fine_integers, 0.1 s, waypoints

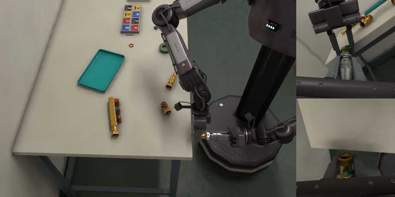R 486 -92 802, 31 23 -92, -77 -51 -39, 31. L 452 -42 805, 56 -82 -5, -63 -39 -67, 24. Camera 1038 111 1902, -44 -37 -82, -60 80 -4
48629,-9248,80184,-24438,13074,-2395,3114,45236,-4210,80450,14208,-16350,20503,2437

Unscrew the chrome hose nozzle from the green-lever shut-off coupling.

48759,-9459,84435,-23090,12404,-2039,23,45271,-4357,85403,14971,-17129,19856,0
